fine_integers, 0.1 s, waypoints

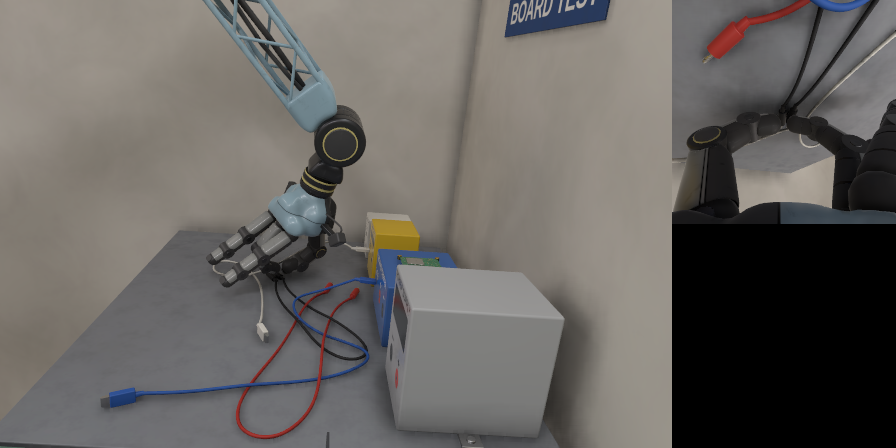R 830 26 18, -17 32 -93, -98 -11 15, 6, tips 0 -16 158, 30 125 157, 0 13 160, -30 123 159. Camera 413 -744 378, 55 79 -29, 83 -55 7
83045,2613,1774,-21851,20126,5326,597,0,-1586,15768,3034,12512,15661,0,1341,16010,-3034,12257,15896

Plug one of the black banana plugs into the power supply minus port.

83059,2616,1554,-21848,20130,5324,600,0,-1612,15782,3034,12517,15688,0,1335,15962,-3034,12485,15674
